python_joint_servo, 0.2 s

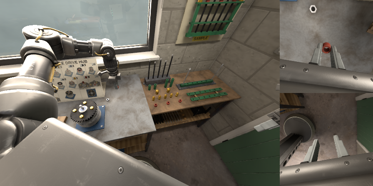R joints 135 51 -125 123 -77 23 124, 430 -361 250, 0 0 -100, 54 -84 0, 39. L joints 105 47 -118 98 -72 8 -109, 525 385 102, 0 0 -100, 93 37 0, 22. Torso joints 761. Base. Head 22 49. Camera 123 28 604, 61 25 -75, 38 -92 0
right.servo_j([2.353, 0.883, -2.178, 2.153, -1.339, 0.404, 2.166])
right.gripper.move(0.039)
left.servo_j([1.837, 0.822, -2.068, 1.704, -1.252, 0.138, -1.904])
left.gripper.move(0.022)
torso.move(0.761)
base.move(0.000, 0.000, 0.000)
head.move(0.391, 0.852)

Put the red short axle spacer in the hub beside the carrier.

right.servo_j([2.350, 0.873, -2.174, 2.154, -1.337, 0.406, 2.176])
left.servo_j([1.835, 0.829, -2.069, 1.702, -1.250, 0.137, -1.903])
left.gripper.move(0.000)
base.move(0.000, 0.000, 0.070)
